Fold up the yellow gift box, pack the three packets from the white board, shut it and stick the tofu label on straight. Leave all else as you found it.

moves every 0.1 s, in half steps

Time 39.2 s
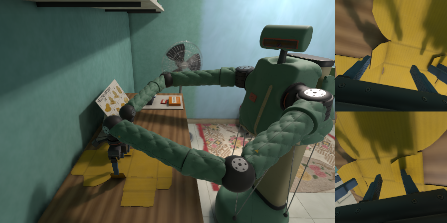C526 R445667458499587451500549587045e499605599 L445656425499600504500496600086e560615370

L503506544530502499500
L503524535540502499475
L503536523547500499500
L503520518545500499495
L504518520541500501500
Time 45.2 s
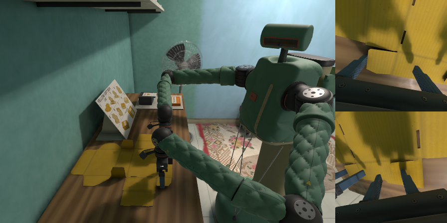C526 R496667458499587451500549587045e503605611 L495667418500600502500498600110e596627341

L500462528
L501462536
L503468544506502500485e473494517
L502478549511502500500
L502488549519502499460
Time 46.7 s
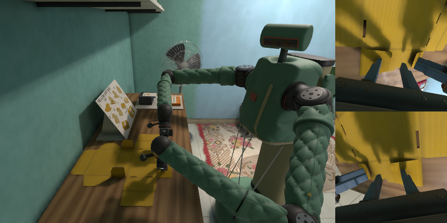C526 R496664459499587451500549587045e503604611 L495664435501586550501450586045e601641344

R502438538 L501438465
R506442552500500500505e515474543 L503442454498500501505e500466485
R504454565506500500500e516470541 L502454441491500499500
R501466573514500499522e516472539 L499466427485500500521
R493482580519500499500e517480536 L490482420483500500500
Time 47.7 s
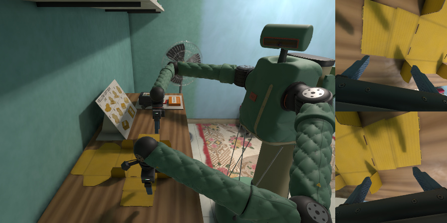C526 R483656497500596472501528596109e513592635 L482656397501596528501472596109e600625338

R431548543520500501500 L431548461481500501500
R441554534517500500500 L441554470481500501500
R462552519518500501500e481508462 L461552483481500501500
R483544507518500501500 L481544497480500504500
R497532499520500501500 L496532501480500504500
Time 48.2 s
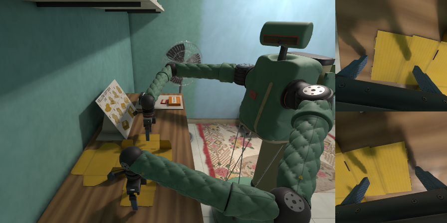C526 R471670503500599489501511599110e510593629 L470670392500599511501489599109e590624345

R504524499518500501500 L503524503483500500500
R501508497512500502500 L501508502489500500500
hold
hold
hold
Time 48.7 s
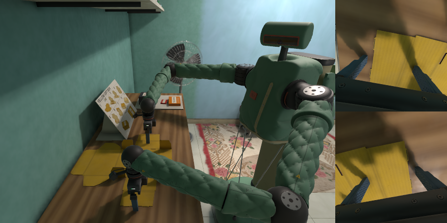C526 R471672503500600496501504600110e508593624 L470672392500600503501497600110e589624346

R500500489e493518483 L499502513e484518513
R499502481 L497504520
R499502477 L497504520
R500500478 L499504518
R501492487 L501506513500502500500
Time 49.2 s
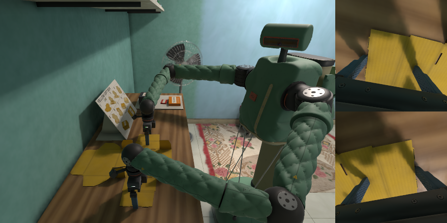C526 R471672499500600497501503600110e506595620 L469672395500600502500498600110e587626347

R501482493 L501508508498502501500
R501472493
R502466488
R502464484
R502462478
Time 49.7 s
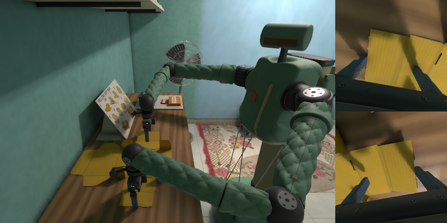C526 R471665498500600497501503600110e506592620 L469672395500600502500498600110e587626347

R503464469e487486473
R502466461496500500485 Le487506512
R500476452
R503490447494498500468
R502512450 L502508510
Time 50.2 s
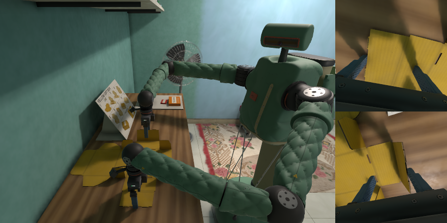C526 R470655488500600500501500600076e502586611 L469672395500600502500498600110e587626347

R501532454491498499478
R501548465
R501560476492500501491
R503566490
R502550495494500500500
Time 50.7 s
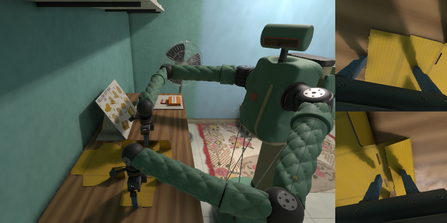C526 R470666480500600497501503600045e500591603 L469672395500600502501498600110e587626347

R503534492
R504534494
R505524496 L504506509502500499500
L503502514504500500500
L503494514
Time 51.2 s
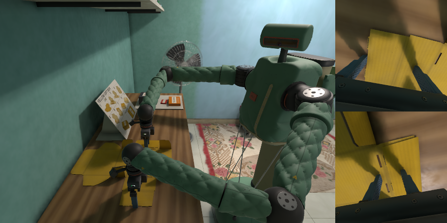C526 R470671479500600497501503600046e500595602 L469672395500600502501498600110e587626347

L504484516
L501472514
L502466516
L502462521
L501462525
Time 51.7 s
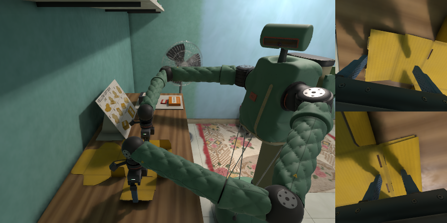C526 R470671479500600497501503600046e500595602 L469664397500600503500497600110e586624347

L501464534
L502468542504502499485
L501478551
L501490556506502500465
L501506556
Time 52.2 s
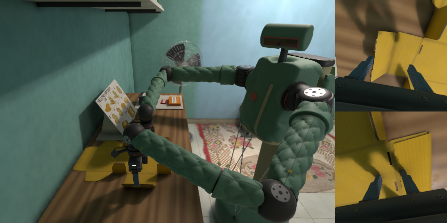C526 R471671479500600497501503600046e499595602 L469657407500600502501498600076e582621350

R499506498 L501516547506500500472
L502526542
L503536533506500500489
L501546536e492528518
L500562539508504499500e492530518
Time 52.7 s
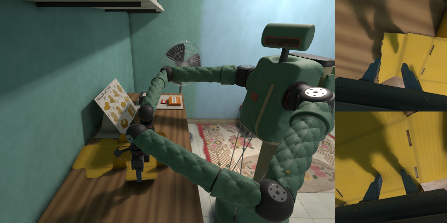C526 R471671477500600496501504600045e499596601 L471661410500600499498501600050e580623352

L496572543e492542523
R497494508498500501489 L491562538513508499486e495540519
R498466522498500501500 L487506522
R500438543498500501483 L483452500513510506480
R503444568e516474550 L491442461
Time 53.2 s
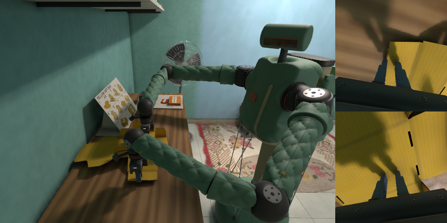C526 R470664486499600495501505600020e501593608 L469664411502600502500498600019e579625353

R507468577500500500496e519484553 L501464433506504504496
R507490555506500500500 L505490436500502504500
R504504533510500498500 L503504458494502502500
R503508512 L501510482
L500502496498500501500
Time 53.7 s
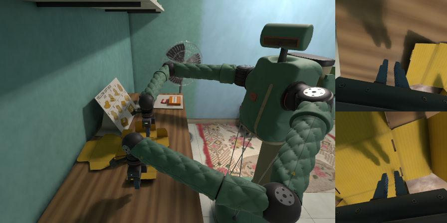C526 R471663496500600500501500600016e505590617 L469663399500600500501500600016e584622348

hold
R503498503501500502484 L503494503498500501484
L503496503
hold
hold
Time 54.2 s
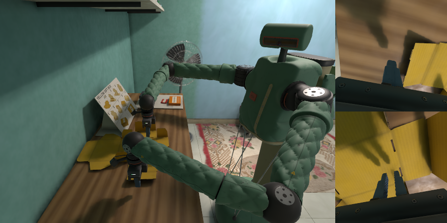C526 R471663496500600500501500600006e505590617 L469663399500600499501501600000e584622348

hold
hold
R502476495 L502476506
R500438485 L502438516
R502418467 L503418533
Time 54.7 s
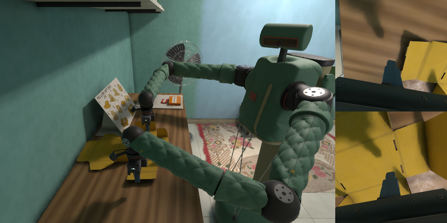C526 R470655494500600500501500600000e504588616 L469655402500600499501501600000e583620348

R503420447e480472444 L504422552
R502444452500500500525e481480447 L501444547500500500525
R502472478e490490470 L500472522
R500474496500500500540 L500474506502500499536e483494511
R501458504 L504458499e486464501
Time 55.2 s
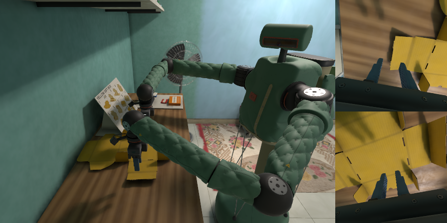C526 R470643486500600500501500600032e502581609 L469643409500600500501500600040e579615351

R501450504 L503448497e488448498
R503474503 L504474499e491476504
R503494501
L500500500
hold
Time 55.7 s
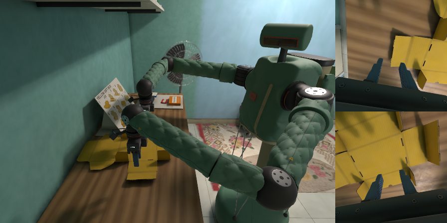C526 R470638486500600500501500600040e502578609 L469639409500600500501500600040e578608349

hold
hold
R507494501 L504494499
hold
hold
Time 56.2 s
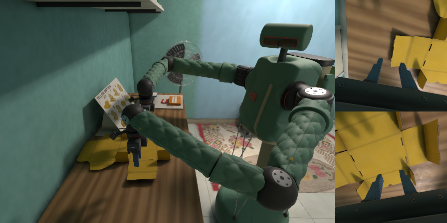C526 R471638487500600500501500600040e502578609 L469638409500600500501500600040e579608349

hold
R495504536500500500513 L500504543502498499493
R487508576498498501526 L499510584504498500485
R485506597 L498506604504498500500
R485500597497498499524 L498498604504498500493e455512548
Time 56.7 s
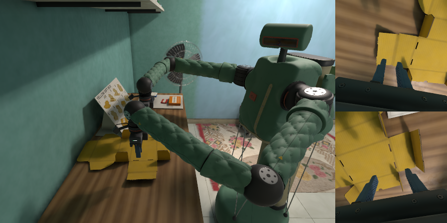C526 R468640502500600499500501600076e507580621 L469640426500600503500497600018e573611355

R485498597e532508565 L499498606507498501500e454510551
R485498592500498500513e533504560 L498498602507498501493
R487502591500498500500e534508559 L498500602506498500500
R487514587500498500513 L498508598506498500496
R490542566500498500500 L499540574506498500500
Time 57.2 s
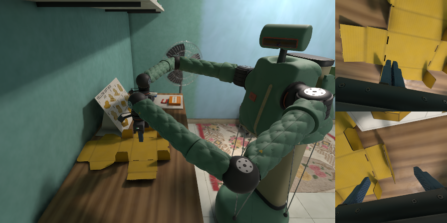C526 R463643527500600498498502600105e518582641 L467642454500600508498492600004e562613367

R494572539500498500505 L502574542509498501495
R498588512500498500500 L502594516509498501500
R502590499500498500500e492536490 L503598501507498501500e512554508
R504572494498498501500e490526485 L504578499507498501500
R503556497498498501500 L504558499507498501500
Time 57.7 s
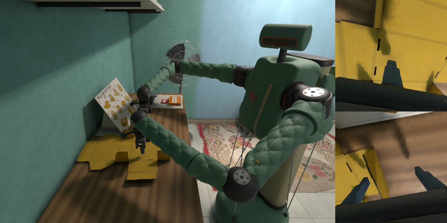C526 R463665530500600497496503600110e519590644 L467666458499599515496485599000e565627369

R503540497498498501500 L503540501504498500500
R503524497 L502526499504498500500
R503516497498498501500 L502518499506498500500
R502512495 L503512497506496500500
R502506488 L503510497504498500500
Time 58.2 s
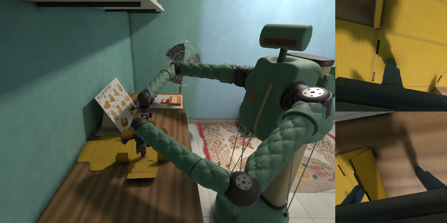C526 R463672530500600496495504600110e519594643 L467671458499598520494480598000e567632369

R503502480
R503502475
R504500477
R504492483
R503482490
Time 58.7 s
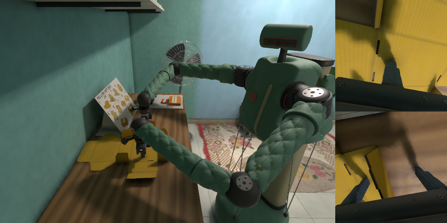C526 R463671525500600496494504600110e516594640 L467671458499598521494479598000e567633369

R502472495
R502466495
R503464490e490486485
R504462483 Le495500509
R504460473e484492476 Le499498507
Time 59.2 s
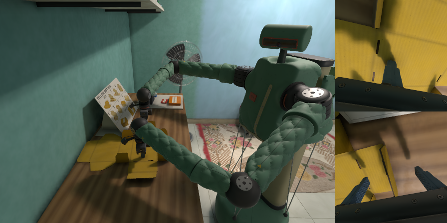C526 R463662522500600495494505600110e516590639 L467671458499598521494479598000e567633369

R504464466500498500485e479496470
R505480464e477502464
R503482458500500500474
R504492457
R505504464500500500480
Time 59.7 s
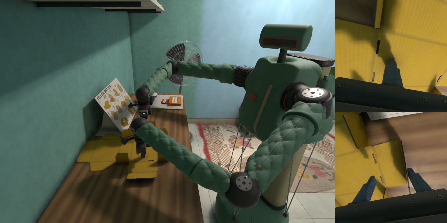C526 R464659512501600496494504600065e511589632 L467671458499598521494479598000e567632369

R503516469
R502526473501500502489
R503532480
R504534483
R504538490e493520481
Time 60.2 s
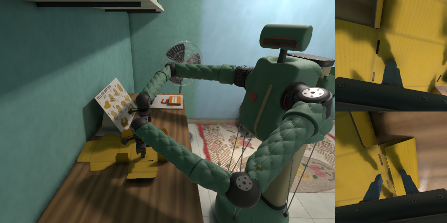C526 R464667506500600496494504600044e508593626 L467671458499598521494479598000e567632369

R503532497500500500491e495516487 Le497506510
R501490514e501498504
R500448539500500500485e513486527
R497444564e526484550
R499472574500500500496e528494549 Le496508510
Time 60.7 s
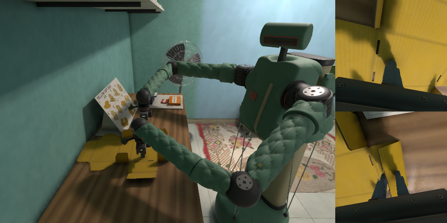C526 R464662516500600496494504600016e512591632 L467671458499598521494479598000e567631369

R498494559504502500500
R499508535508500499500
R500502511506500500500
hold
hold
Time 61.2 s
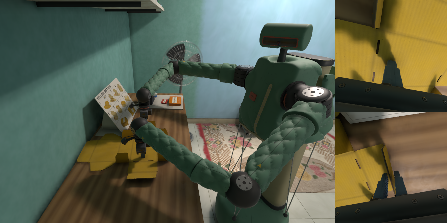C526 R463663523500600500494501600016e515590637 L467671458499598521494479598000e567632369

R502496499500500500484
R502498499
hold
hold
R503492497
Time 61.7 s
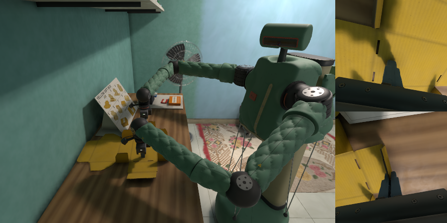C526 R463663523500600500494500600002e515590637 L467671458499598521494479598000e567632369

R504460488
R505424474
R504416451e478470461 Le494508511
R503428438498500501523 L504502499500500500519
R504454455 L503468497
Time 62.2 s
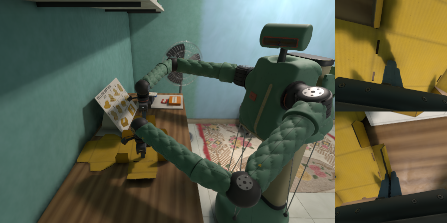C526 R464647514500600502493498600004e511583631 L467671457499598520494479598000e567632369

R503474481496502501538 L503428497500500500538
R504462500 L504400499
R504446505 L504396499500500500540
R504460500 L504400490500500500540e482454503
R503486497 L503410475500500500533e490454496
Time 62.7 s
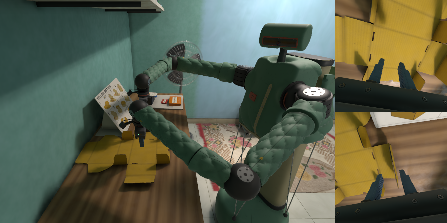C526 R464638514500600500494500600040e512580631 L468645456498598520494480598044e565622367

L503430447
L507456431
L505476453
L505490485
hold
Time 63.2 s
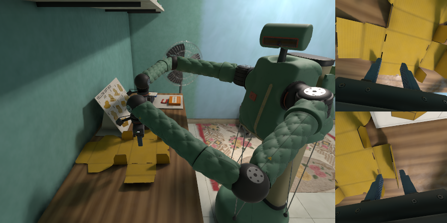C526 R464638514500600500494500600040e512580631 L468637445498598520494479598045e568616362

L503498501
hold
hold
R503496497 L503498497
R502498495 L502500495
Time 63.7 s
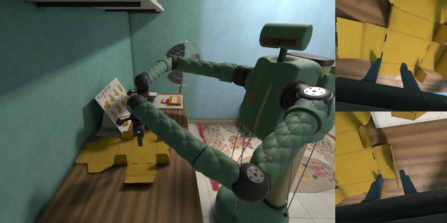C526 R464638513500600500494500600040e511580631 L468638445499598520494480598045e568616362

hold
hold
hold
R506500455497500499490 L504504462497500499513
R509504410493500499481e463510429 L505510425496500500527
R512506390494500500500e460510417 L503508406496500500500
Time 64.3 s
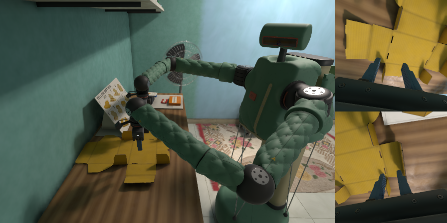C526 R464640504501600497494503600021e507581623 L468639437499598518493482598062e571616358

R512508396492500501490e465510417 L504502408496502500523
R509536425491502499500 L505506410496502500500e525498475
R506568457491502499489 L504514419494500500514e523496478
R503592481492500501500 L503544443494500500500e517514489
R501598497492500501500 L502572467494502500511e509532501
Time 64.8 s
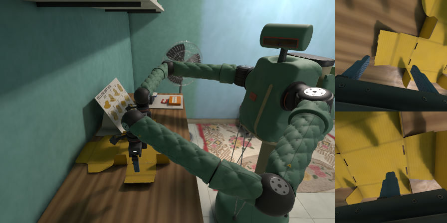C526 R466654486501600491495509599000e503587612 L469645414499599514495486599099e580615350

R501582502491502499500 L501586487e503536507
R503562501491502499500 L502588499496500500500
R503538501492500501500 L503572503494500500500
R503528501492500501500 L504556505494500500500
R503518501491500499500 L502538506494500500500
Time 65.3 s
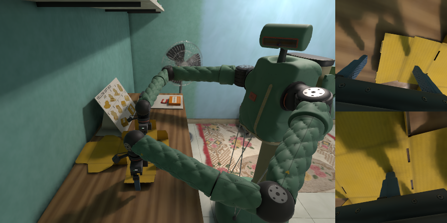C526 R466670485501599483496517598000e504597615 L469667413500600509495491599110e582624350

R503512501491500499500 L501526504494502500500
L501516504496502500500
R501504502 L501512504496500500500
L500508511
L501506519
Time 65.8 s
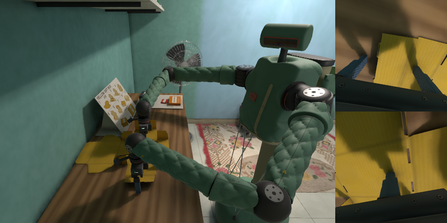C526 R466671486501598479496521598000e505599616 L469671414500600504496496600110e580625352

L501504523
L501502523
L502494516
L502484510
L502474506
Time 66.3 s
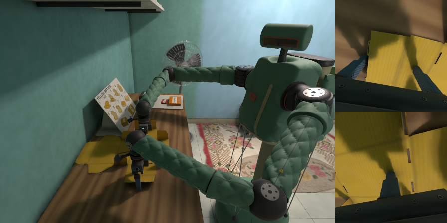C526 R466672486501598479496521598000e505599616 L469671418500600504496496600110e579625354

L502468506
L502464510
L500460517e481482512
L500460526
L500464532500500500485
